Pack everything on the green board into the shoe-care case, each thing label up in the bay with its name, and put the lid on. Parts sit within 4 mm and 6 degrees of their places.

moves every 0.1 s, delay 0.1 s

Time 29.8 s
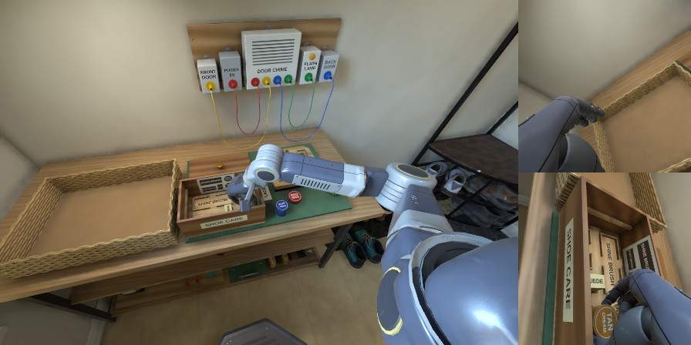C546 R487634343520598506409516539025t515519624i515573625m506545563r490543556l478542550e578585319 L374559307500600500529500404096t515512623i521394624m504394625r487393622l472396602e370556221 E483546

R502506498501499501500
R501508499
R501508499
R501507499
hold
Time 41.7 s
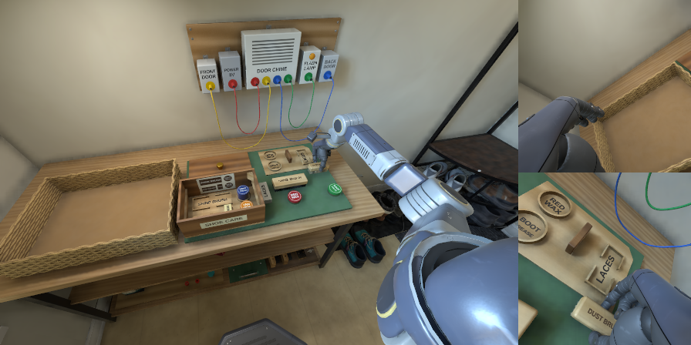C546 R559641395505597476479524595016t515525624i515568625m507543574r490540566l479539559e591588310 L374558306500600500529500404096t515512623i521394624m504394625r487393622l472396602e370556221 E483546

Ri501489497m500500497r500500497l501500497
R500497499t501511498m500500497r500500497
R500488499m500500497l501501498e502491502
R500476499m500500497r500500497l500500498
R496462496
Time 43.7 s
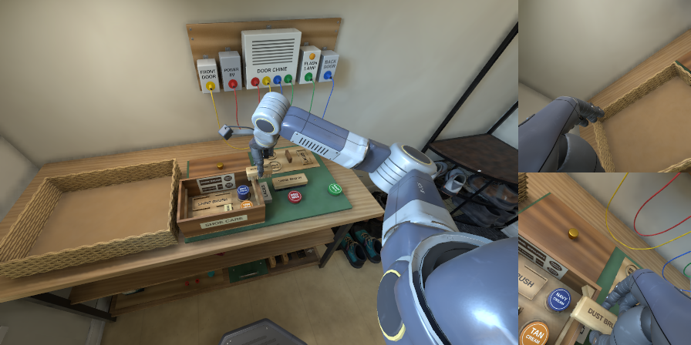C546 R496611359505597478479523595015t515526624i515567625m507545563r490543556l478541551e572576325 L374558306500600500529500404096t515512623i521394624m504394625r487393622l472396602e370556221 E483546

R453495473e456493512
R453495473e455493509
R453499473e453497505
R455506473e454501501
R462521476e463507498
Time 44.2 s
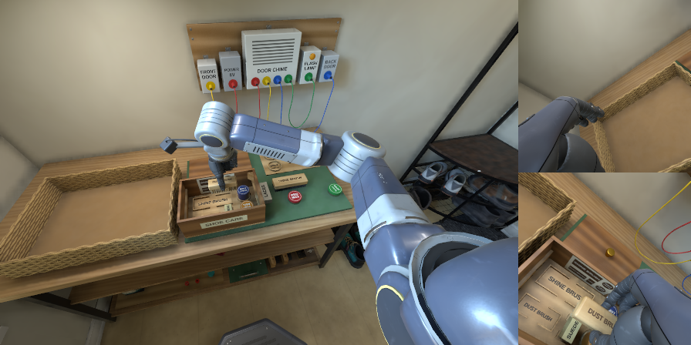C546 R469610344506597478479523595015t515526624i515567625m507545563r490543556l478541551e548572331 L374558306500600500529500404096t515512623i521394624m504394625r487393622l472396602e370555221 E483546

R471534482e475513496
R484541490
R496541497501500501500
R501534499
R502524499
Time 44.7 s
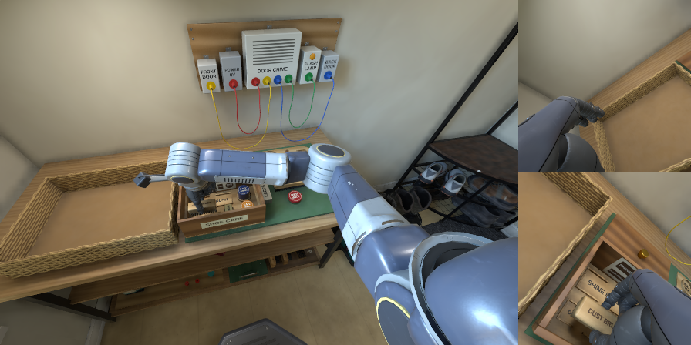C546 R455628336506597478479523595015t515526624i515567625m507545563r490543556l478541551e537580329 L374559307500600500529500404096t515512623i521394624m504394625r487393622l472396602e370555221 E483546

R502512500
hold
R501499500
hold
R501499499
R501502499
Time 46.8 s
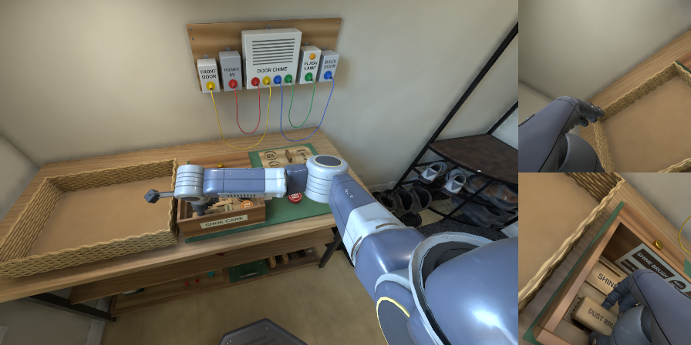C546 R455639336505598479480522596018t514524624i515569625m507545563r490543556l478541551e537585327 L374558307500600500529500404096t515512623i521394624m504394625r487393622l472396602e370555221 E483546

R501479500i500502500m500500501
R503467500i500502500m500499505r500499502l501498503
R507460502501500500500t500497500i500504500m500498507r500498506l501498505e502480506
R522468510502499500500t500491500i500509500m500498508r500498504l500499504e519483506
R539480519504498500500m499500506r500499506l500499502e538490504
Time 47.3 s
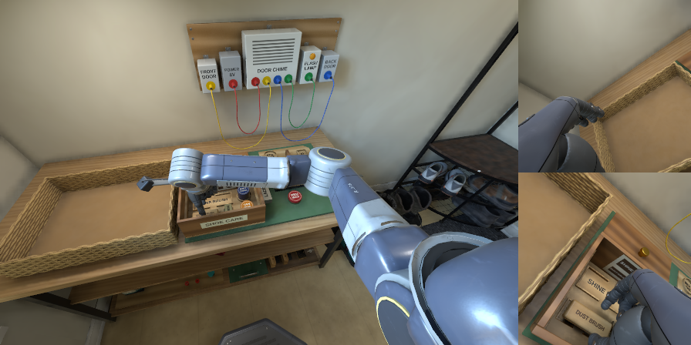C546 R456626337505598480480521596022t514521624i515572625m507544567r490542558l479540553e538579329 L374558307500600500529500404096t515512623i521394624m504394625r487393622l472396602e370555221 E483546

R548489523506497500500m499501504r500499505l500500502
R549493523507496500500
R548495523508496500500t501499500m500500502e549499492
R547496523508496499500r500500501l500500502e548497489
R547496522508496499500r500500501e549500484
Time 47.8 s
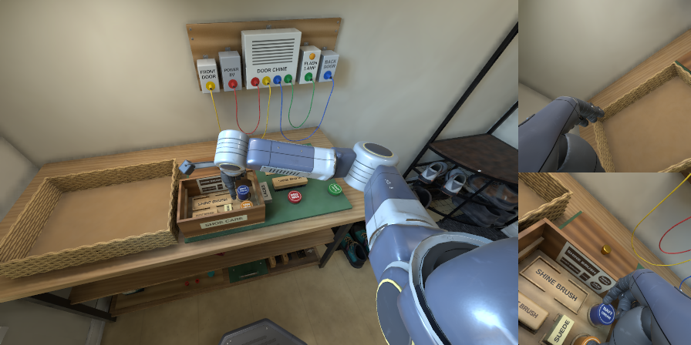C546 R480619349506599492474510596034t514513624i515580625m506544574r490540565l478539557e562577328 L374558306500600500529500404096t515512623i521394624m504394625r487393622l472396602e370555221 E483546

R548496522508496500500e547500480
R548496523508496500500l501500501e547501476
R549496523509496500500l501500501e543503472
R548499522508496500500e541503469
R547504522508496500500e536506467
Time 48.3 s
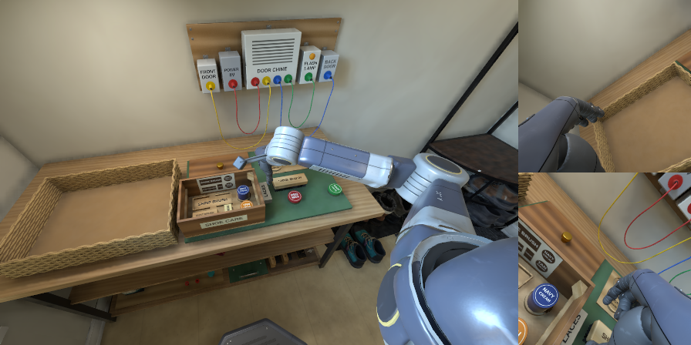C546 R506617363507599508467495594034t515513624i515580625m506544574r490540566l479539559e589577316 L374558306500600500529500404096t515512623i521394624m504394625r487393622l472396602e370556221 E483546

R543515520508496500500e528512467
R536526517507497500500e521516470
R523529511505498500500
R510526504
R502515500
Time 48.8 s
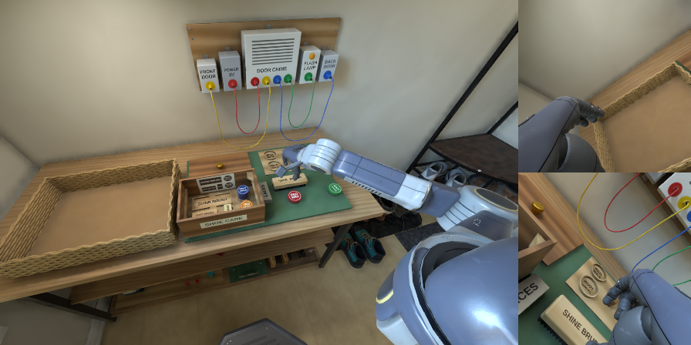C546 R527627374506598521461483590034t515513624i515580625m506544574r490540566l479539559e603584299 L374558307500600500529500404096t515512623i521394624m504394625r487393622l472396602e370555222 E483546

R500505499
hold
hold
R501509499
R500518499
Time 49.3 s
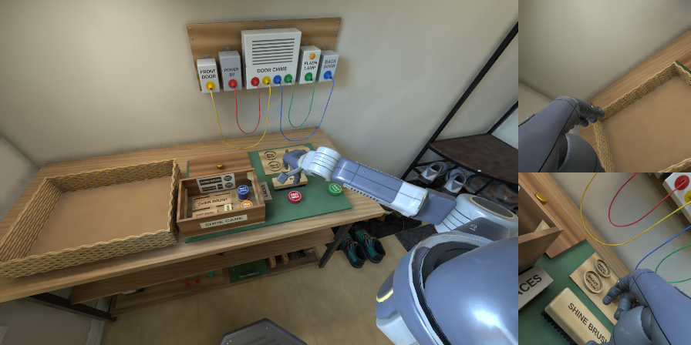C546 R527631374506598521461483590034t515513624i515580625m506544574r490540566l479539559e603586298 L374558307500600500529500404096t515512623i521394624m504394625r487393622l472396602e370555222 E483546

R500519499
R501515499t500505500i500496500
R501509499i500495500
Rt500505500i500495500
Rt500504500i500495500
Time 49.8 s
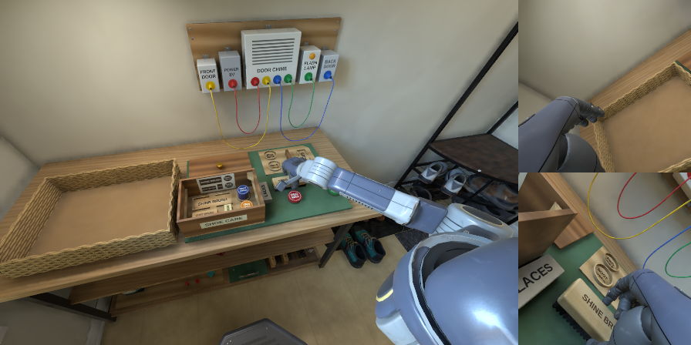C546 R527639374506598521461483590030t515516624i515578625m506544574r490540566l479539559e601592296 L374558307500600500529500404096t515512623i521394624m504394625r487393622l472396602e370555222 E483546

R500500499t500504500i500501500
Rt500502500i501497500
Rt500506499i501493499m500500498r500500498l500500499
R501498499t500509499i501487498m500500497r500500497l500500497
R501489499m500500497e502490504
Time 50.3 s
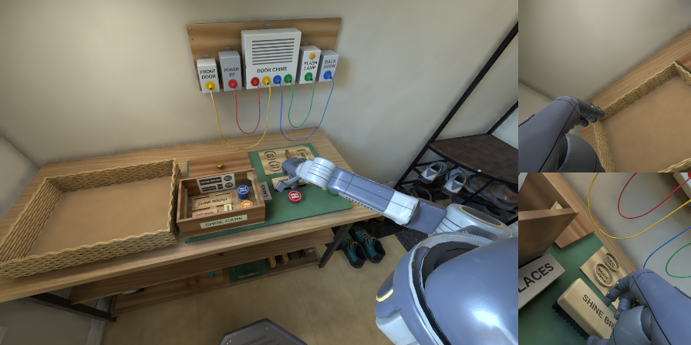C546 R527639374506598521461483590026t515519624i515575625m506544573r490540565l479539559e601592296 L374558307500600500529500404096t515512623i521394624m504394625r487393622l472396602e370555222 E483546

R501477499t501511498i501487498m500500497r500500497
R499462499t501513498m500500497r500500497l501501498
R496452498i501489498m500500497l501501498
R485452495m500500497r500500497l501501498e496473519
R473459491m500500497l500500498e487476526
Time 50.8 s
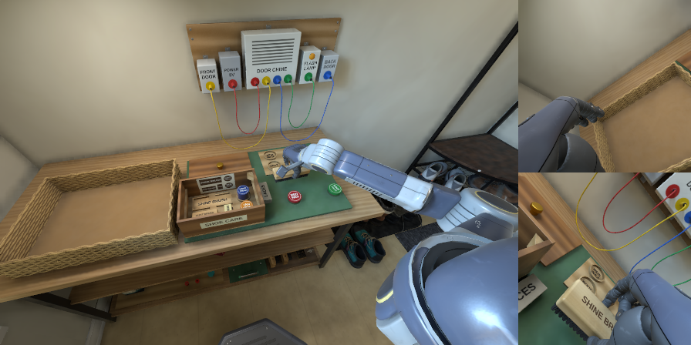C546 R526622373506598521461482590025t515518624i515573625m506544569r490540561l479540555e603584299 L374558307500600500529500404096t515512623i521394624m504394625r487393622l472396602e370556221 E483546

R462471488m500500497r500501497l500500498e477484531
R454482486e469491533
R451490485m500500497r500501498l500501498e462494533
R450494485e459497531
R450496485t502513498m500501498r499501498e454496529
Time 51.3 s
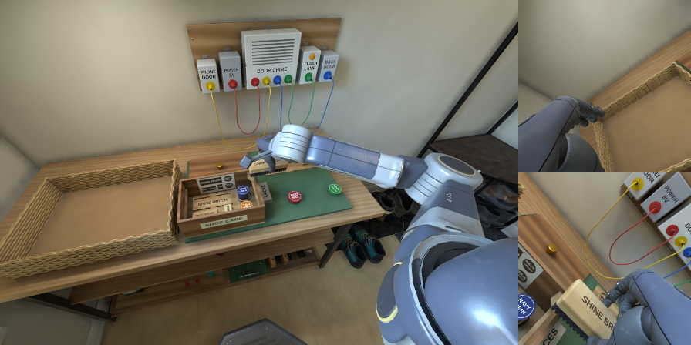C546 R502610366506598521461483590025t515518624i515573625m506544564r490541558l479541552e590575315 L374559307500600500529500404096t515512623i521394624m504394625r487393622l472396602e370556221 E483546

R450496484e452496525
R450497484e450496521
R451498485500501500500e448497517
R451502485e448498513
R452508485e451500508
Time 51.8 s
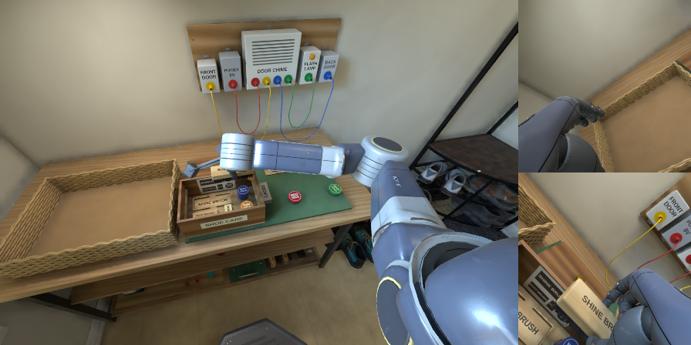C546 R474609358506598521461483591026t516518625i515573625m506545563r490542556l478541551e563574328 L374559306500600500529500404096t515512623i521394624m504394625r487393622l472396602e370556221 E483546

R460521487
R470533490
R484539494
R495538497e494519495
R500531499e499514496
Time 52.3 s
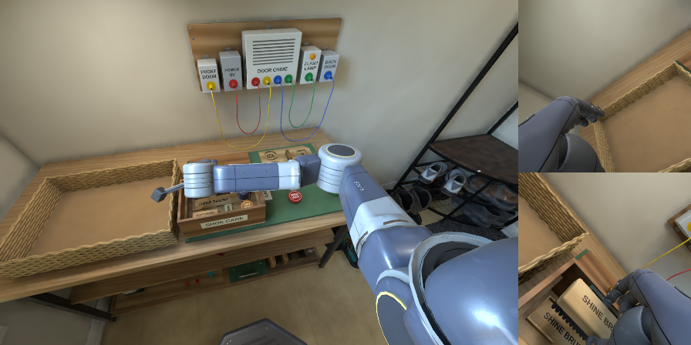C546 R457625354507598521462483591026t516518625i515573625m506545563r490542556l478541551e543579329 L374559306500600500529500404096t515512623i521394624m504394625r487393622l472396602e370555221 E483546

R501522499e500510497
R502511499e502504499
hold
hold
hold
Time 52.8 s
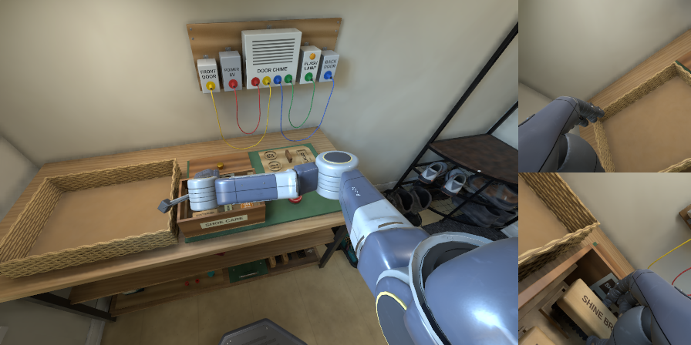C546 R457633353506598521461483591026t516518625i515573625m506545563r490542556l478541551e543583328 L374558306500600500529500404096t515512623i521394624m504394625r487393622l472396602e370555221 E483546

hold
hold
R500500500
R500502501500501499500
R501504500t500513497r500502499l500501500
R501505499
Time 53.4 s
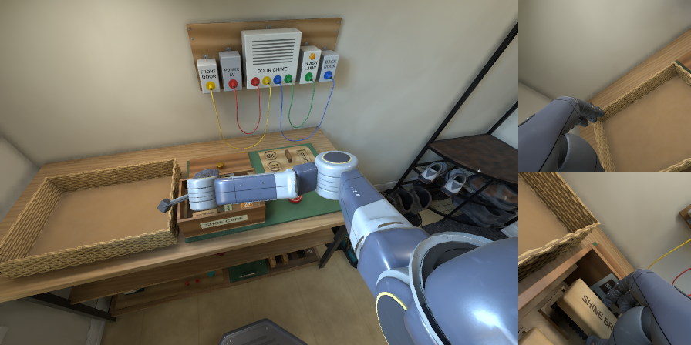C546 R457634354507598521462483591026t516518625i515573625m506545563r490542556l478541551e542584328 L374558306500600500529500404096t515512623i521394624m504394625r487393622l472396602e370555221 E483546

R502505500
R502505500
R501505500
R501505499
R501503499
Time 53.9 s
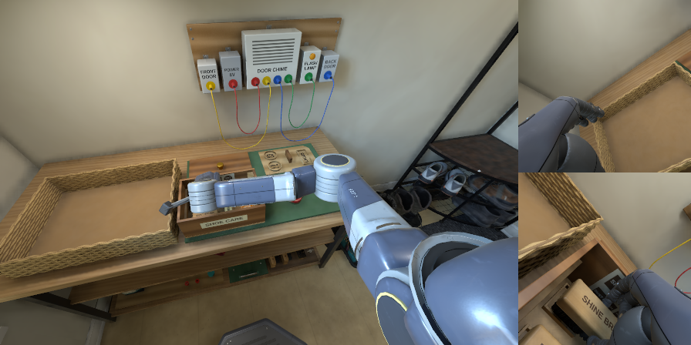C546 R457637354507598521462483591026t515518624i515574625m506545563r490543555l478542551e542585327 L374558306500600500529500404096t515512623i521394624m504394625r487393622l472396602e370555221 E483546

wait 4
Rt500506499i500494499
Rt500499500i500499500
R501498499t500498500i500501500
R501497499t500498500i500503500
R501490498t500499500
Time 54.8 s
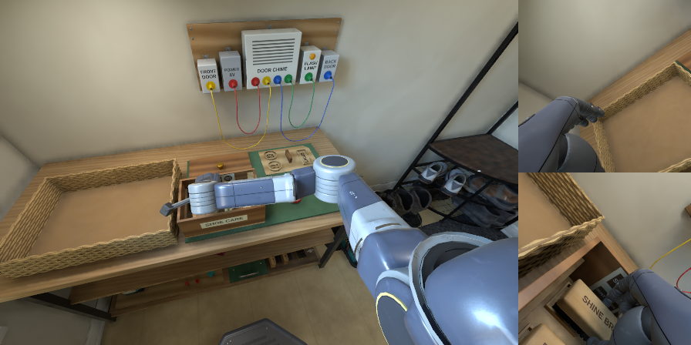C546 R457638354507598521462483591028t515517624i515575625m506545563r490543555l478542551e542586327 L374558306500600500529500404096t515512623i521394624m504394625r487393622l472396602e370555221 E483546

R501482496
R501470493m500499502r500499502l500499501e499484505
R503460492t500496500i500504500m500499506r500498504l500498503
R510456496499501500500t500488500i500512500m500498507r500496505l501498506
R518458504498502501500m500499507r500498506l501499503
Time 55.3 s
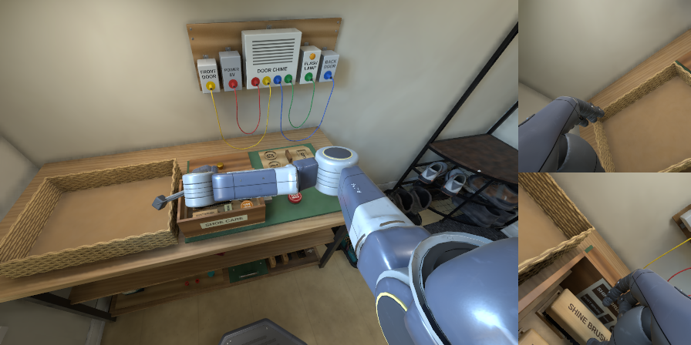C546 R457625351507597521462483591031t515515624i514578625m506544565r490542557l478541552e542580329 L374558306500600500529500404096t515512623i521394624m504394625r487393622l472396602e370555221 E483546

R529471516497502501500m500500505r500499504l501498503e526488502
R537487527497502501500m500501504l501499503e536494499
R540499532497502502500r500500502e540501495
R540505533497503502500r500500502e537503493
R539507533497503501500r500500502l500500501
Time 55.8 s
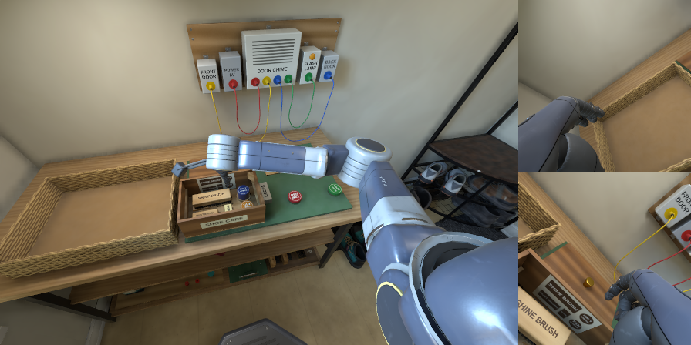C546 R473613362506599516466487593047t515504624i514589625m506543574r490540564l479539558e558576329 L374559307500600500529500404096t515512623i521394624m504394625r487393622l472396602e370556221 E483546

R538508533497502501500r500500502l500500501
R539508533497502502500
R539508533497502502500e524503490
R539508533497503502500e520501491
R539508533497503501500e516502492
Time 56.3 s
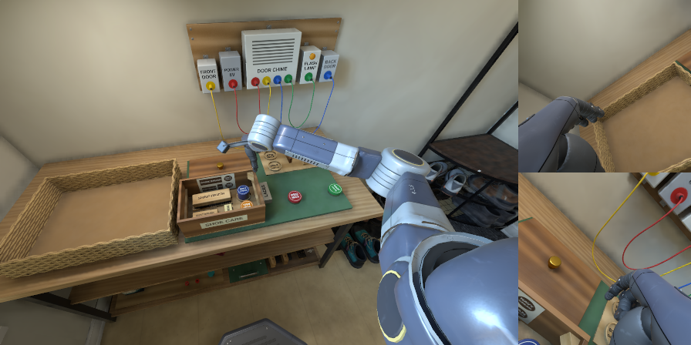C546 R494618380504600509470492595048t515504624i514589625m506543574r490540566l479539559e574578323 L374558306500600500529500404096t515512623i521394624m504394625r487393622l472396602e370556221 E483546

R538508533497502501500e512503493
R538507533498502501500e509502495
R539508532498503502500e507501496
R538509532498503502500
R537513531498502501500
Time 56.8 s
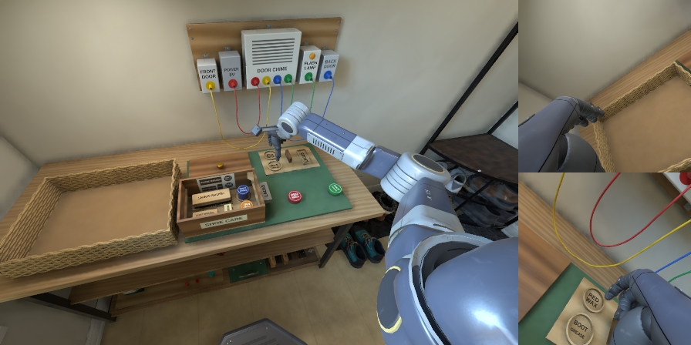C546 R515623398501600503475497597048t515504624i514589625m506543574r490540566l479539559e581579320 L374558306500600500529500404096t515512623i521394624m504394625r487393622l472396602e370555221 E483546

R534517529498501501500
R525519521499501501500
R514519511
R506511504
R502503500
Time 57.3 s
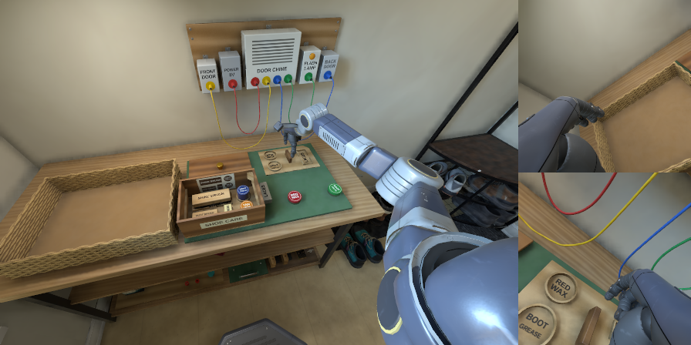C546 R530632412499600500477500597048t515504624i514589625m506544574r490540566l479539559e579583320 L374558306500600500529500404096t515512623i521394624m504394625r487393622l472396602e370556221 E483546

hold
hold
R500508499
R500516499t500506500i500495500e497504500
R500517499t500508500i500493500
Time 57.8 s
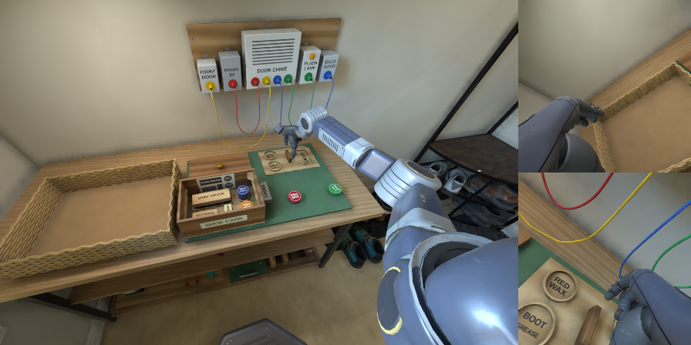C546 R530635412500600500478500597048t515504624i514589625m506544574r490540566l479539559e579584320 L374558306500600500529500404096t515512623i521394624m504394625r487393622l472396602e370556221 E483546

R501513499i501495500r500500499
R500508499t500503500i501497500r500501500
R500503499t500499500i500499500
Rt500506500i500493500
Rt501513499i501487499m500500497r500500497l500500498
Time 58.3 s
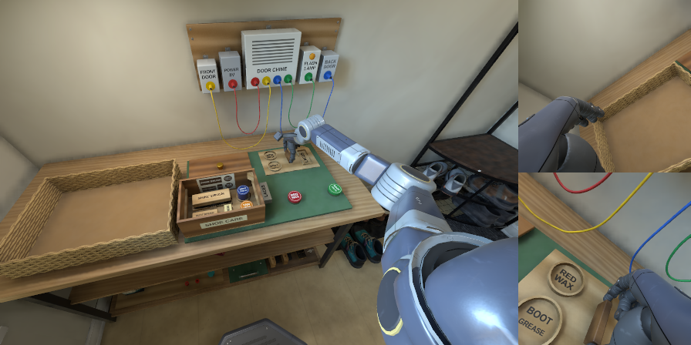C546 R530641412500600500478500597039t515510624i515584625m506544574r490540566l479539559e578586319 L374558306500600500529500404096t515512623i521394624m504394625r487393622l472396602e370556221 E483546

Rt501518498i501482498l501500497
Rm500500497
R501497499t501519498i501482498m500500497r500500497l501501497
R501488499m500500497
R500475499i502482498m500500497r500500497l500500498
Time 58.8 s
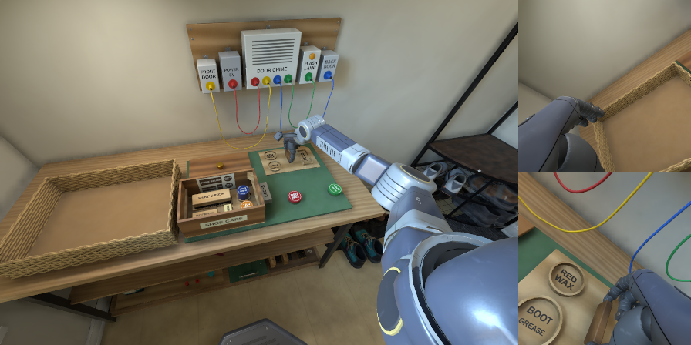C546 R530640412500600500478500597036t515512624i514581625m506544570r490540562l479539556e578586319 L374558306500600500529500404096t515512623i521394624m504394625r487393622l472396602e370556221 E483546

R499460498m500500497r500500497l500500498
R497450495e505476505
R489450487m500500497r500501497l500501498e506475504
R479457477e504480503
R470469469m500500497l500501498e501488502
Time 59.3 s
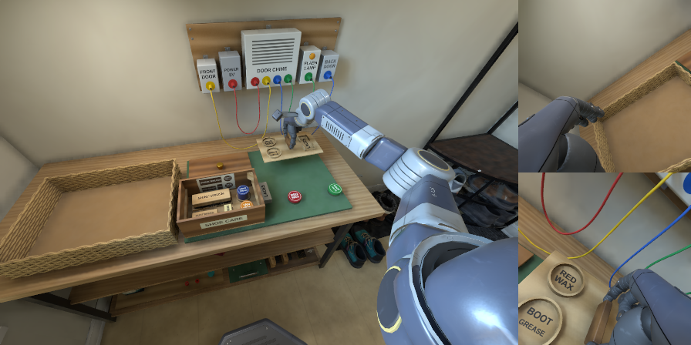C546 R527618408500600500478499597036t515512624i515581625m506544565r490541558l479540553e581576320 L374558306500600500529500404096t515512623i521394624m504394625r487393622l472396602e370555221 E483546

R465480464m500501498r499501499e499492502
R463488461e496495503
R463491460e492497505
R462492460r500501499l500501499e488497507
R462493460e486495508
